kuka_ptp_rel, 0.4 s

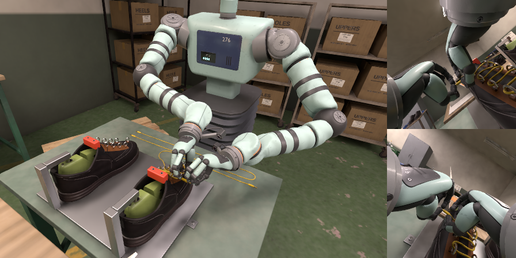R joints 72 5 -73 70 11 -76 126, 591 159 120, 53 29 -79, 84 -5 54, 6, tips 15 26 91, 15 53 92, 5 37 62. L joints 32 50 -43 101 -41 -29 117, 596 180 122, 71 -35 -61, -61 11 -78, 0, tips 15 -31 91, 17 -43 91, 6 -37 55. Torso joints 242. Base. Camera 927 361 491, -76 -41 -50, -50 86 6

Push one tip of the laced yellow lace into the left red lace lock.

R: PTP_REL {A1 0.21, A2 -0.77, A3 -0.21, A4 -1.68, A5 -0.38, A6 0.92, A7 -0.02}
R: GRIP(0.4)
R: SET_thumb({thumb_x 0.1, thumb_y 3.9, thumb_z 0.0})
R: SET_index({index_x 0.7, index_y -5.1, index_z -0.6})
L: GRIP(0.5)
